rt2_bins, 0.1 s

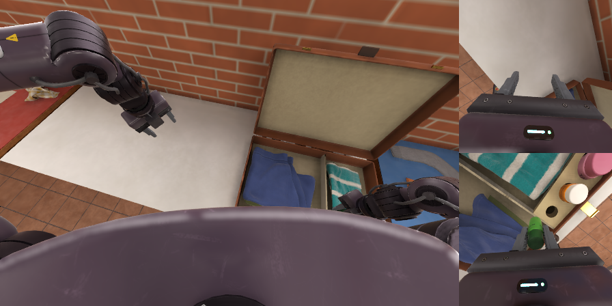R 179 -410 142, 1 0 -100, -92 -38 -1, 31. L 452 204 336, 27 -1 -96, 60 -78 17, 69. Base. Camera 119 -4 735, 48 -2 -87, -4 -100 0

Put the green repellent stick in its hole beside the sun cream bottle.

0 119 121 127 128 128 122 194 128 128 128 128 128 128 95 128 128 128
